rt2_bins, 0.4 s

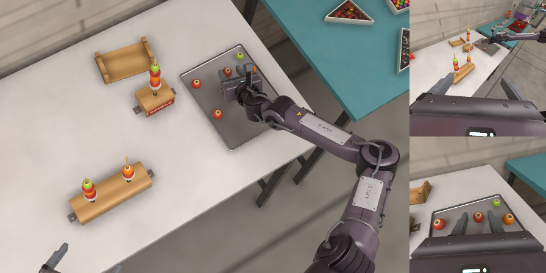R 609 -598 866, 71 -45 -55, -54 -84 0, 45. L 488 101 1174, 21 -81 -55, -95 -29 8, 110. Base. Camera 253 191 2405, 17 -35 -92, -78 -62 9

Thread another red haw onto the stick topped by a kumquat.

0 136 122 112 128 128 128 157 128 128 128 128 128 128 0 128 128 128
